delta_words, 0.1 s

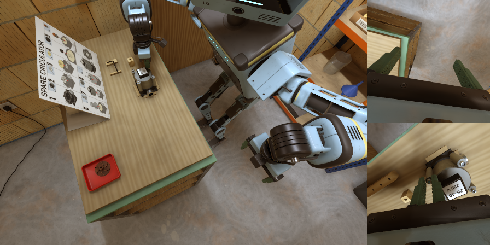R -150 693 614, 0 100 0, 12 0 -99, 13. L 247 606 136, 0 100 0, 46 0 -89, 110. Base. Camera 838, 2 91 41, 100 -3 0

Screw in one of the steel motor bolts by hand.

R right 1 down 1 away 2 ccw 30 tipright 1 L right 0
